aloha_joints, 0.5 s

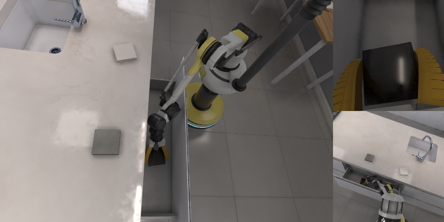R joints -47 72 150 30 69 121, 437 612 108, -10 58 -81, 99 17 0, 96. Torso joints 16. Camera 535 779 1127, -13 -43 -90, -99 -2 15
[-0.816, 1.255, 2.610, 0.530, 1.203, 2.113, 0.86, 0.016]

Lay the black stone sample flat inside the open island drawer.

[-0.645, 1.298, 2.790, 0.572, 1.301, 1.962, 0.73, 0.016]
